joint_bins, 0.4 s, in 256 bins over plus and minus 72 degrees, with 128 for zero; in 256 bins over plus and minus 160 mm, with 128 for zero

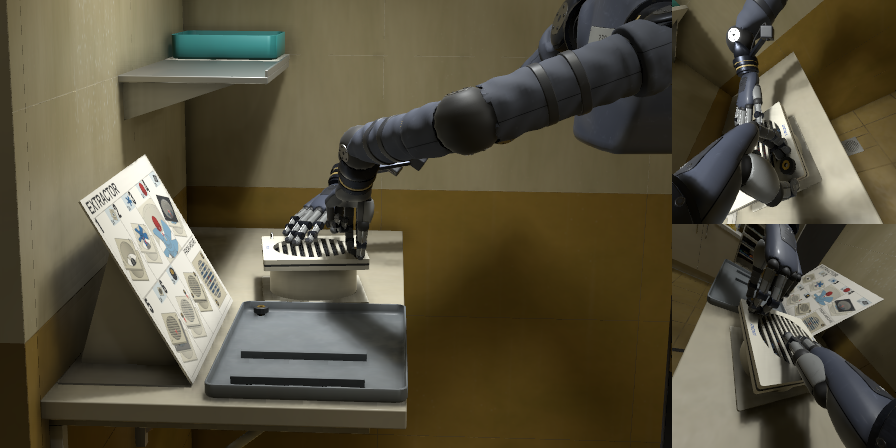R joints 20 51 -30 81 96 -52 -57, 521 -298 52, 5 20 -98, 61 77 19, 29, tips 56 104 74, 27 143 97, 4 153 102, -18 145 97, -40 123 85. L joints 71 7 -97 75 88 -42 -22, 489 -133 99, 0 1 -100, -7 100 1, 36, tips 15 -21 124, 24 -72 126, 7 -72 125, -10 -40 66, -21 -39 60. Torso joints 780. Camera 710 1782 563, -9 -97 -21, -100 9 1

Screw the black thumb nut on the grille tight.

128 128 128 128 128 128 128 37 128 128 128 128 128 128 128 129 128 127 128 127 128 128 128 119 131 135 144 69 117 207 97 128 128 128 128 128 128 128 128 128 128 128 128 128 128 128 128
